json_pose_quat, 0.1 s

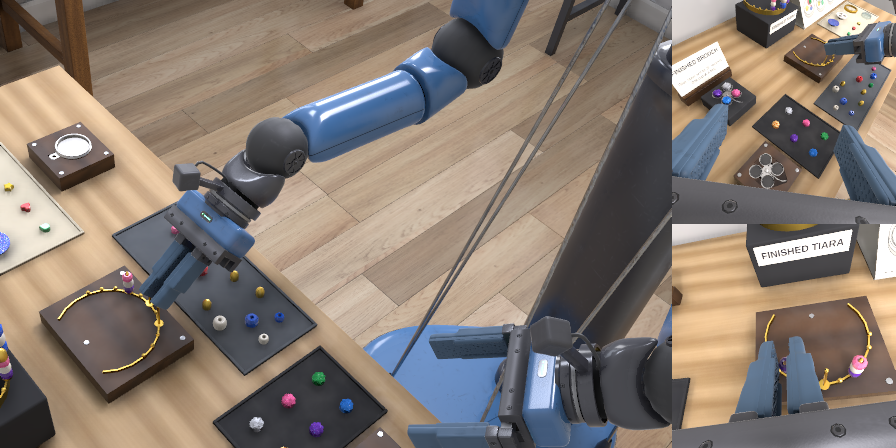R 634 -131 86, 79 19 -59, 24 -97 0, 12. L 492 190 222, 57 -63 -53, -74 -67 0, 94. Base. Camera 858 444 861, -44 -54 -72, -84 53 12
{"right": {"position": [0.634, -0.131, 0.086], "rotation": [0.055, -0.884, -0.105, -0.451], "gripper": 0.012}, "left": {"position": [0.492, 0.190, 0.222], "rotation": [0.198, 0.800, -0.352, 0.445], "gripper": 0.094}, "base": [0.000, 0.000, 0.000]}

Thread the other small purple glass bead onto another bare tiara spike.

{"right": {"position": [0.634, -0.131, 0.081], "gripper": 0.007}}
